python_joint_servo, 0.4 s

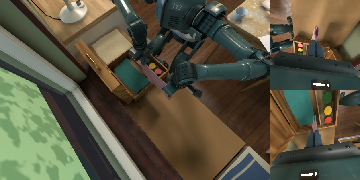R joints 120 -5 -101 74 -55 79 -15, 409 131 216, 0 13 -99, -100 -1 0, 5. L joints 128 68 -110 102 -67 98 -56, 416 336 217, 0 -13 -99, 100 -1 0, 5. Torso joints 263. Base. Camera 641 438 829, -15 -33 -93, -77 63 -10
right.servo_j([2.098, -0.091, -1.757, 1.293, -0.968, 1.386, -0.270])
right.gripper.move(0.005)
left.servo_j([2.234, 1.180, -1.928, 1.776, -1.166, 1.703, -0.978])
left.gripper.move(0.005)
torso.move(0.263)
base.move(0.000, 0.000, 0.000)

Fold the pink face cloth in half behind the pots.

right.servo_j([2.099, -0.081, -1.759, 1.304, -0.972, 1.382, -0.270])
right.gripper.move(0.004)
left.servo_j([2.232, 1.174, -1.926, 1.779, -1.167, 1.697, -0.971])
left.gripper.move(0.004)
base.move(0.000, -0.001, 0.000)
